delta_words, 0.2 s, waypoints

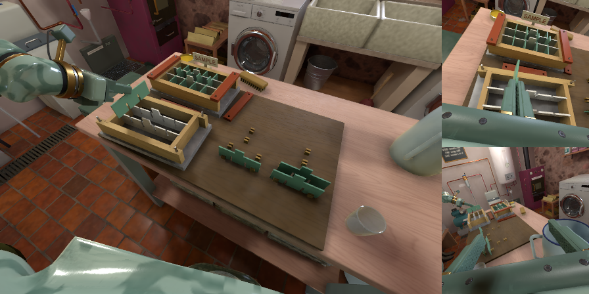R 548 185 148, -65 13 75, 75 0 66, 110. L -255 291 405, 36 64 68, 88 0 -47, 2. Base. Camera 460, 0 81 59, 100 0 0

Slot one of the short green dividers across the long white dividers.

R right 0 L left 13 down 15 away 3 ccw 4 close 2 B500500500
